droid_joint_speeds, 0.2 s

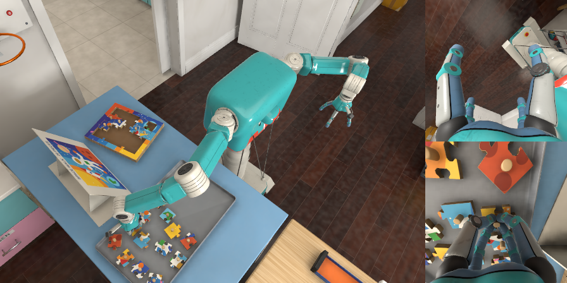R joints 102 86 127 82 -118 -57 93, -4 -758 31, -1 0 -100, -68 74 1, 10, tips 0 -9 124, 10 0 125, 0 14 124, -12 0 124. L joints 81 59 -43 122 -75 110 -7, 368 205 211, 0 0 -100, 0 -100 0, 126, tips 0 73 123, 73 0 123, 0 -73 123, -73 0 123. Torso joints 326. Base. Camera 483 -903 1277, -34 46 -82, 76 65 5

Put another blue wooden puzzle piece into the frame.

[0.04, -0.04, -0.10, 0.02, 0.03, -0.07, -0.01, 1.00, 0.000, 0.042, -0.022, -0.025, 0.000, -0.029, 0.000, -0.057, -0.022, 0.057, 0.000, -0.021, 0.00, 0.00, 0.00, 0.00, 0.00, 0.00, 0.00, 0.00, 0.000, 0.000, 0.000, 0.000, 0.000, 0.000, 0.000, 0.000, 0.000, 0.000, 0.000, 0.000, 0.000, 0.000, 0.000, 0.00]
